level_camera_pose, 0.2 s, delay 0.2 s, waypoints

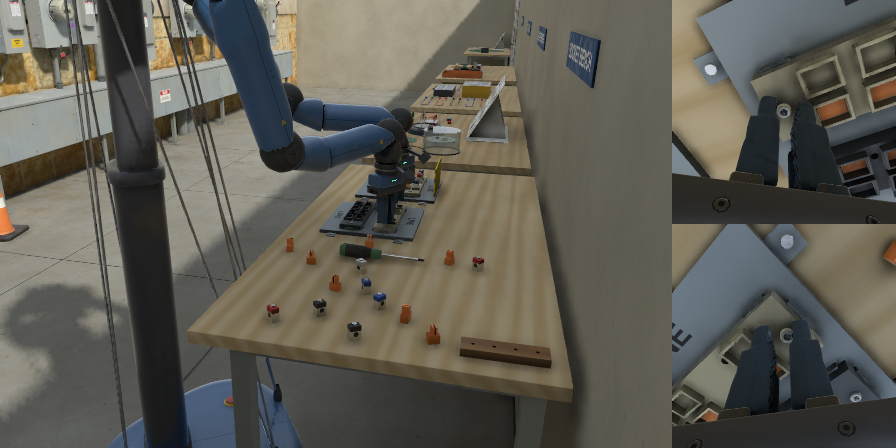R 133 516 1456, 0 100 0, -75 0 -66, 14. L 179 516 1637, 0 100 0, -75 0 -66, 14. Base. Camera 564, 0 34 94, 100 0 0
R533629614500600500425500434014 L545629659500600500425500434014 B500500500

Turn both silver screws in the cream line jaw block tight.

R533631614501600500473500404014 L545631659500600500473500404014
